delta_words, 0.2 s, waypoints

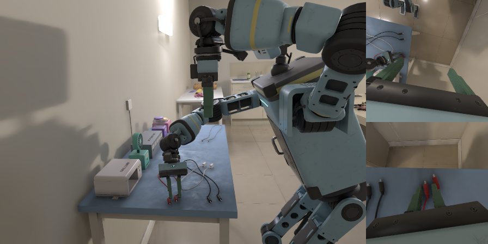R -51 499 849, 7 81 -58, -99 -1 -13, 24. L 63 122 633, 0 100 0, -14 0 -99, 110. Base. Camera 519, -1 24 97, 100 4 0

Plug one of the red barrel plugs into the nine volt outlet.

R right 1 down 4 near 1 tipaway 0 close 24 L left 1 down 1 near 1 tipaway 0 B500500500
